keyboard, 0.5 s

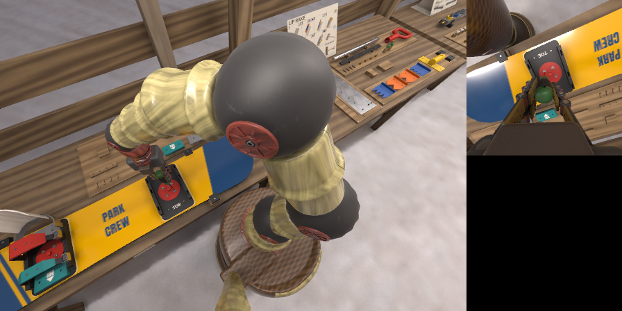R -267 657 269, 0 100 1, -98 0 -20, 31. Base. Camera 865, 0 88 48, 100 0 0

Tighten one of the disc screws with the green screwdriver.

> s1 k1 e57 x9
